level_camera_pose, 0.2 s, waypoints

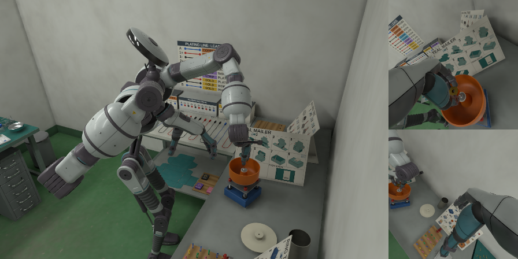R -29 553 788, 1 100 0, 99 -1 -11, 119, tips 21 -14 152, 30 130 154, 6 130 155. L 234 873 1165, 1 100 -2, -28 -2 -96, 23, tips 21 -35 153, 33 -79 154, 9 -79 154. Base. Camera 1127, -2 51 86, 100 3 0
R493638447501600500599499489119t500500500i500500500m500500500 L559718541501600498472498404023t500500500i500500500m500500500 B500500500

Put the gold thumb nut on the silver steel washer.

R493638447500600500599500489119 L559724541501600498472498404009t502482495i498511497m500506498
